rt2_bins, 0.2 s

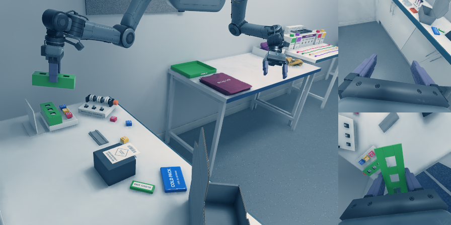R 431 -687 1201, 10 -12 -99, 99 -4 11, 53. L 346 367 1160, 73 -28 -63, -28 -95 10, 94. Base. Camera 1454 -532 1613, -83 26 -49, 25 96 8

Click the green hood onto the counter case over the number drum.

0 112 139 118 116 130 174 139 128 128 128 128 128 128 0 128 128 128
